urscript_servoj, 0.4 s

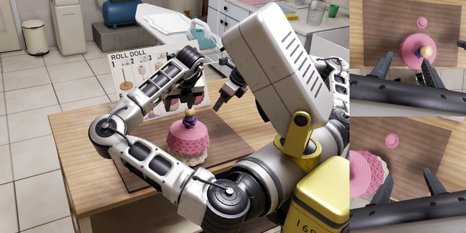R joints 104 60 -90 119 -95 79 43, 457 -213 174, 40 12 -91, 28 -96 0, 64. L joints 99 20 -69 103 -97 99 57, 440 7 253, 37 -17 -91, -42 -91 0, 62. Torso joints 370. Camera -234 597 800, 64 -54 -55, -64 -77 2
servoj([1.8108, 1.0537, -1.5670, 2.0709, -1.6573, 1.3827, 0.7579]) # right
rq_move(107) # right
servoj([1.7299, 0.3557, -1.2063, 1.8017, -1.6880, 1.7236, 0.9946]) # left
rq_move(112) # left
set_torso([0.370])

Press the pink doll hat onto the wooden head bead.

servoj([1.6853, 0.8940, -1.5856, 1.8229, -1.6442, 1.2108, 0.3830]) # right
servoj([1.7597, 0.6390, -1.2184, 1.9868, -1.6208, 1.7380, 1.0759]) # left
